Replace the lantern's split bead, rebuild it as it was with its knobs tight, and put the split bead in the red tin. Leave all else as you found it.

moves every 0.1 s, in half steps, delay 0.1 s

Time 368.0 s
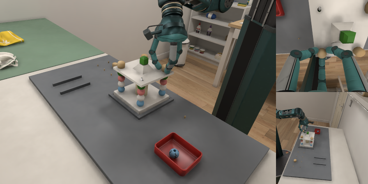C534 R526569392500600500479500598025t500480652i518510653m481511652e576523448

R500500500500492500500t500512494i483490490m517490491
R500498500500512500500t500509496i487492493m512493494
R500498500500534500500i488493494m512493494
R500498500500548500500
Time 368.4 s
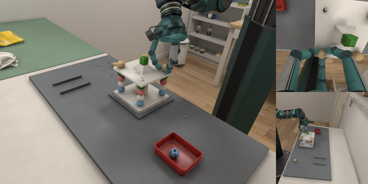C534 R526569392500600500477500597021t500481652i516509652m484509652e574523447

R502498501500536500500t500509496i488492494m513492494
Rt500511495i487492493m515491492
Rt500513494i485490491m516490491
Rt500514493i484490490m517490490
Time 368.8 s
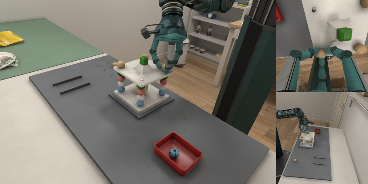C534 R526569393500600500496500600020t500481652i516509652m484509652e577524448

R498498499500504500500m517489490
R500498500500524500500i484490491m517489490
R501498498500542500500
R501498498500536500500i485490491m516489490
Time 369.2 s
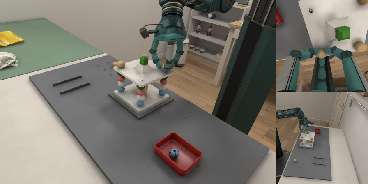C534 R526569393501600500507500600020t500481652i515509652m484509652e578524449

Ri485490491m516489490
Ri485489491m516489490
Ri485489491m516489490
R500498500499508502500i485489491m516488490
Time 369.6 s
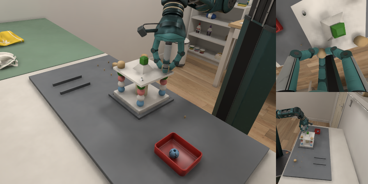C534 R526569393501600500518500598020t500481651i515509652m484509652e580524450

R500500500500548500500i485489491m516488490
R500500500500582500500i485489492m516488490
R499498497499566502500i485489492m516488490
Ri486489492m516488490
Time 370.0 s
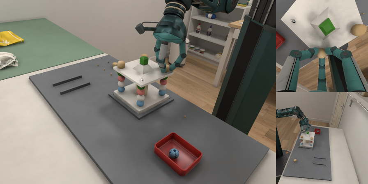C534 R526569393500600500551500586020t500481651i515509652m484509652e582524451

R498498499500506500500i485489491m516488490
Ri485488491m516488490
R498498499500502500500i485488491m516488490
Ri485488491m516487490
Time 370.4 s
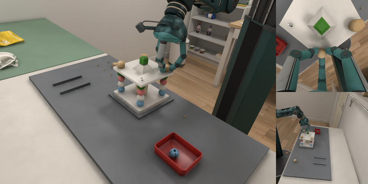C534 R526569392500600500556500583020t500481652i516509652m484509652e583524451

Ri485488491m516487490
Ri485488491m516487490
R498500499500498500500i485488491m516487490
R498500499500494500500t500510495i489490493m512490492
R498500499500492500500t500503499i496497498m504496498
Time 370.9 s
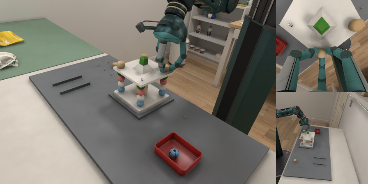C534 R526569392500600500555500583020t500481652i516509652m484509652e583524451

R498500499500488500500t500499500i501500500m499500500
R498500499500474500500t500499500i501501500
R498500499500458500500t500498500i501501500m499501500
R500500500500442500500t500498500i502501500m499501500
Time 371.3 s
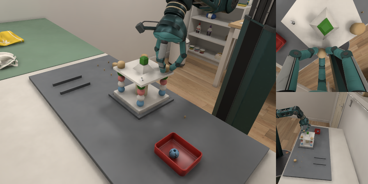C534 R526569392500600499546500589024t500479652i517510653m482510652e582524451

R500500500500432500500t500502501i499500500
R500500500500428500500t500504501i499500500
R500500500501430498500
R500500500501448498500t500503498i495497498m505497498
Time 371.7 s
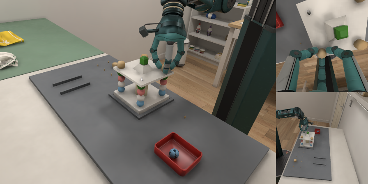C534 R526569392500600500502500600025t500480653i518510653m481511652e578524449

R499500502500470500500t500507495i488493494m512493494
R499500502500494500500t500512493i482490490m519489490
R500500500500516500500t500508496i487493493m513493493
R500500500500552500500t500509496i486492493m514492493
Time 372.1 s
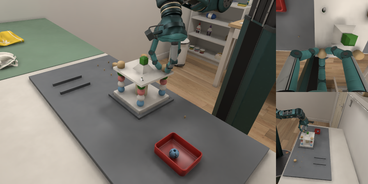C534 R526569392500600500477500597021t500482651i516509652m483510652e575523447

R500498500500576500500t500507497i488493494m512493494
R500498500500558500500t500509496i486492492m514492493
Rt500510495i484491491m516491491
R502500501t500512494i483490490m518490490
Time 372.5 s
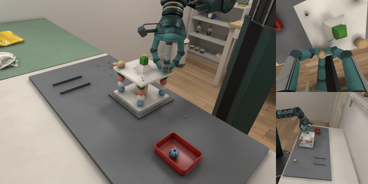C534 R525569392500600500516500599020t500482651i516509652m483510652e579524449

hold
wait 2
R501500503
hold
R501500503
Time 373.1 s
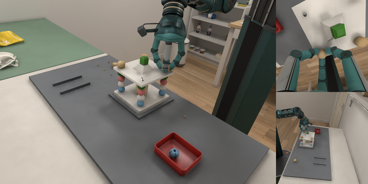C534 R526569392500600500517500598020t500482651i515509651m483510651e580524450

hold
hold
R501500503500548500500
R502500501500586500500
R503500499499570502500
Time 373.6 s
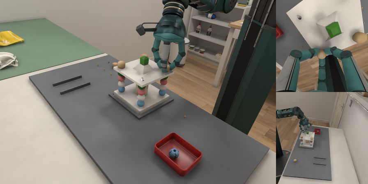C534 R526569393501600500537500593020t500482651i515508651m483510651e581524450

R500500496499530502500t500513495i486491492m516490491
Rm516489491
Rt500514494m516489491
Rt500510496i489493494m512492494
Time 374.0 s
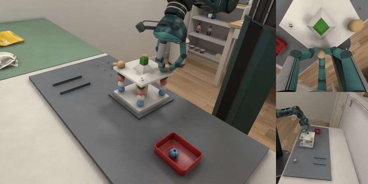C534 R526569393500600500556500583020t500481652i515508651m484509651e583524451

R500500500500498500500t500503498i496498498m504497498
R500500500500494500500t500499500i501500500m499500500
R500496500t500499500
R500488500t500499500i501501500m498501500
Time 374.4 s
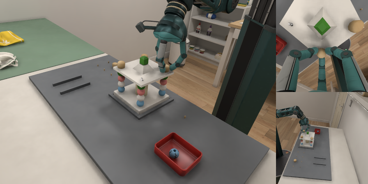C534 R526569393500600500553500585023t500479652i516509652m483510652e583524451

R500474500t500498500i501501500m498501500
R499462502500498500500t500494500i506503500m495503500
R491452509500496500500i507504500
R481450522500492500500m496502500
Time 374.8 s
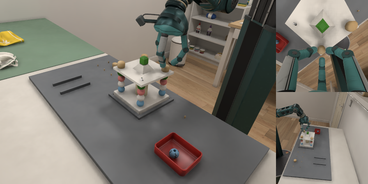C534 R526563393500600500552500585031t500475652i519511652m479512652e582524451

R461464546502490501500i503502501m497502501
R444486569503488499500
R433508583501486498500
R430522589500486500500
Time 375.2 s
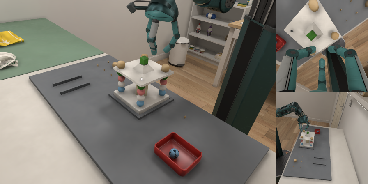C534 R517557404500600500546500589039t500473652i524514653m476514652e578524450

R430534589500486500500
R431540587500486500500
R430542584502484501500
R433546583502484501500
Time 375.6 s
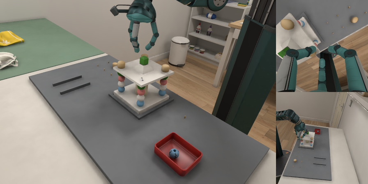C534 R503564422501600499537500593039t500473652i524514653m476514653e572523453

R433548583502484501500
R433552583501486503500
R434554580501486503500
R438560577500486500500
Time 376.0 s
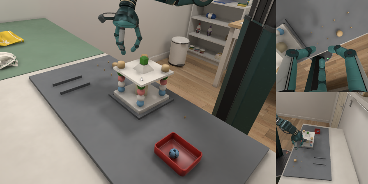C534 R489575440500600500526500596039t500473652i524514653m476514653e561520456

R446562568500486500500
R457564555502486501500
R473554534502490501500
R488538516502494501500
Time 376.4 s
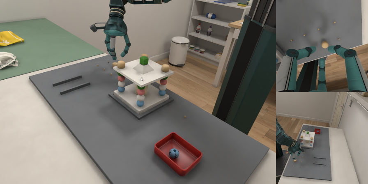C534 R478587453500600500517500599039t500473652i524514653m476514653e546513462

R497520505
hold
hold
hold
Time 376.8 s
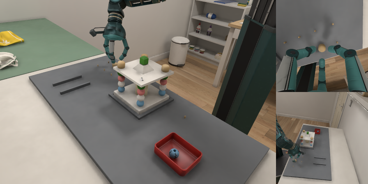C534 R478591454500600501515499599039t500473652i524514653m476514653e541510463

hold
hold
R498502499
hold
hold
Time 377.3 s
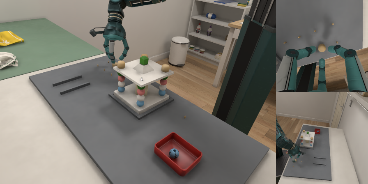C534 R478591454500600501515499599039t500473652i524514653m476514653e541510463

hold
R500506500498498499500
R500514500
R500522500
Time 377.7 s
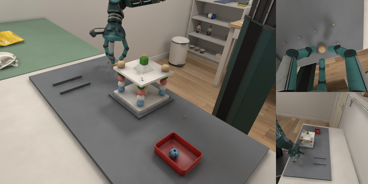C534 R477592454500600500514500599039t500473652i524514653m476514653e541510463

R500524500t500502500i497498500m503498500
R500520500t500508500i492496500m508496500
R503516499t500501500i498499499m502499499
R500514500499500502500t500506498i492495496m508495496
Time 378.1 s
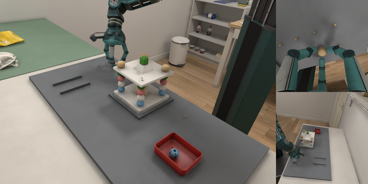C534 R477596454501600500514500599029t500477652i520511653m480512653e537507464

R500510500t500503500i496498500m504498500
R500506500i498499501m502499501
Rt500498501i502501501m498501501
Rt500504498i493496496m506496496
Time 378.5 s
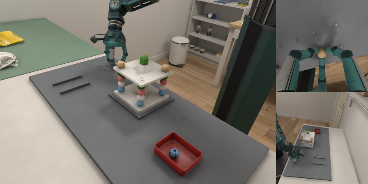C534 R478598454500600500514501599024t500479652i517510652m482510652e536506464

Rt500510495i487492493m513493493
Rt500506497i492495496m508495496
Rt500507497i491495495m509495496
R500498500i490494495m510494495
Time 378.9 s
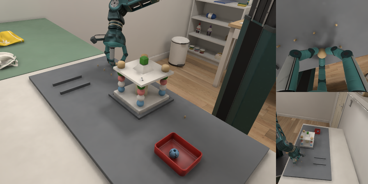C534 R478598454500600500514501599021t500480651i516509651m484509651e536506464

R500494500
R500488500501500498500
R500476500
R501464498500498500500
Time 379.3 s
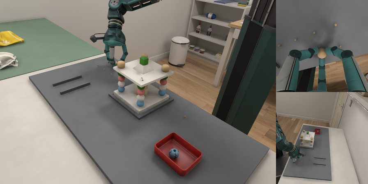C534 R477597454500600500514500599021t500480651i516509651m484509651e537507464

R506448483500488500500
R513436467500476500500
R522430442500466500500t500508496i489494494
R531432424500462500500t500509495i487493493m512493493
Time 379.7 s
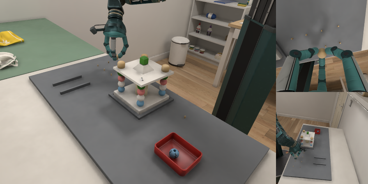C534 R479585449500600500503500600021t500480651i516509651m484509651e543511462

R534436412501460498500t500511495i486492492m514492492
R536442409501460498500t500511495i485491491m515491492
R536444404500460500500
R536448404498460499500
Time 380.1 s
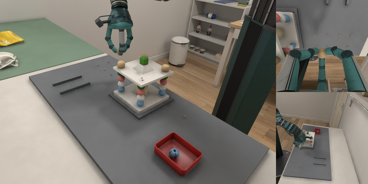C534 R486572431500600501475499597020t500481651i516509651m484509650e547514454

R537450402499460497500
R537452402501462498500
R537454400500468500500t500509497i488493494m512493494
R538456399498472499500t500506497i490495495m509495495
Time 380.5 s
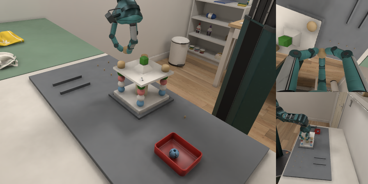C534 R493562411500600501449499586020t500481651i516509651m484509651e547513446

R539460397498474499500
R538466399498474499500t500507497
R536478404498472499500
R533492414501468498500
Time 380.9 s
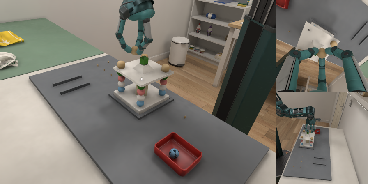C534 R501554390500600500433500575021t500480651i516509651m484509651e546510435

R527512433501466498500
R517526455498464499500
R508530477498468499500
R504524491498476499500
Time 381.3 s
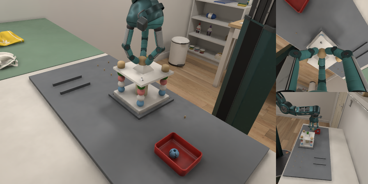C534 R506557377500600500417500556021t500480651i516509651m484509651e545505426

R501514498500486500500
hold
R500500500
hold
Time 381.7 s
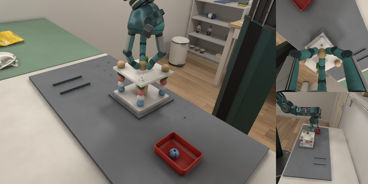C534 R506560376500600501412500548021t500480651i516509651m484509651e544504423

R500502500
R498512499
R499524497497500501500
R499530497
R501530498
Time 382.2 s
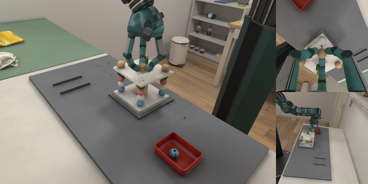C534 R506562376500600500413500548021t500480651i516509651m484509651e544504424

R498522499
R500516500
R500512500
R500510500
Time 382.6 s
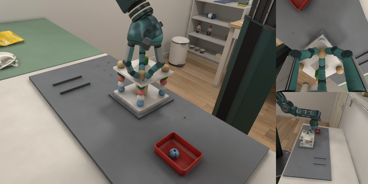C534 R506567376500600500413500548021t500480651i516509651m484509650e543503423

R500506500
hold
Rt500508497i488493494m511494495
Rt500507497i490494495m509495496
R500502500500508500500t500508497i489494494m510494495
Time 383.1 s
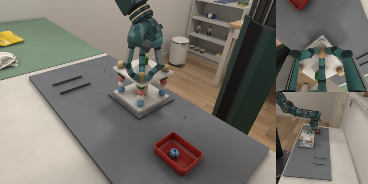C534 R506568375500600499413500548021t500481651i516509651m484509650e543503423

R499502502500542500500t500509496i487493493m512493494
R499502502500578500500t500511496i485492492m514492493
R499502502500600500500t500511495i485491492m515491492
R499502502500604500500
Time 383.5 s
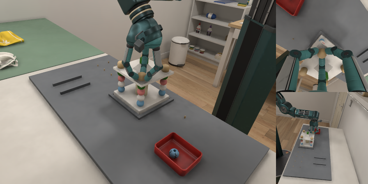C534 R506568375500600500429500570021t500481651i516509651m484509651e547507427

R499502502500606500500
R499502502500606500500
R499502502501606503500
R500502500501602503500t500508496i488493494m511494494
